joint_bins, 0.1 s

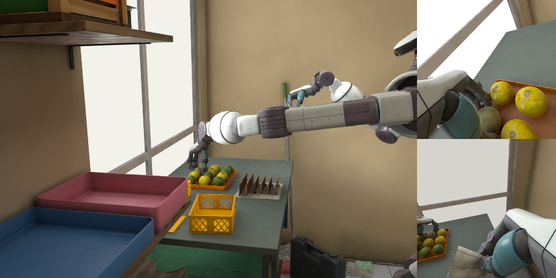R joints 81 37 -26 106 61 -82 52, 794 -137 306, 0 57 -82, 100 1 0, 0, tips 21 47 154, 34 61 155, 10 62 156. L joints 110 36 -93 51 83 -42 11, 1018 345 42, 0 0 -100, -99 14 0, 51, tips 22 -22 153, 34 -93 155, 9 -93 154. Torso joints 415. Base. Camera -346 1654 574, 69 -70 -19, -71 -70 -2

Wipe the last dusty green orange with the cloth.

128 128 128 128 128 128 128 0 128 128 128 128 128 128 128 128 128 128 128 128 128 128 128 128 94 128 127 128 128 129 128 128 129 128 128 128 128 128
